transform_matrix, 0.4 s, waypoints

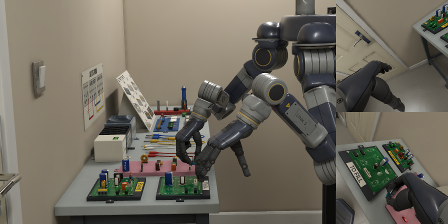R 396 -75 864, -15 -2 -99, 96 23 -15, 9, tips 15 34 124, 24 59 125, 6 59 125, -10 43 56, -22 42 51. L 401 430 956, 0 0 -100, -100 0 0, 96, tips 15 12 123, 21 -106 124, 4 -106 125, -13 -107 122, -28 -104 102. Base. Camera 692 1740 1339, -12 -98 -17, -99 13 -3
right matrix: -0.227 0.962 -0.155 0.396 0.974 0.227 -0.016 -0.075 0.020 -0.155 -0.988 0.864; gripper: 0.009; thumb: 0.015 0.034 0.124; index: 0.024 0.059 0.125; middle: 0.006 0.059 0.125; ring: -0.010 0.043 0.056; little: -0.022 0.042 0.051
left matrix: 0.000 -1.000 -0.002 0.401 -1.000 0.000 0.000 0.430 0.000 0.002 -1.000 0.956; gripper: 0.096; thumb: 0.015 0.012 0.123; index: 0.021 -0.106 0.124; middle: 0.004 -0.106 0.125; ring: -0.013 -0.107 0.122; little: -0.028 -0.104 0.102
base: 0.000 0.000 0.000

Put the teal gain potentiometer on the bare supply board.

right matrix: 0.063 0.980 -0.187 0.401 0.998 -0.057 0.035 -0.034 0.024 -0.189 -0.982 0.861; gripper: 0.000; thumb: 0.016 0.044 0.121; index: 0.023 0.053 0.124; middle: 0.006 0.055 0.123
left matrix: 0.000 -1.000 -0.001 0.401 -1.000 0.000 0.000 0.431 0.000 0.001 -1.000 0.956
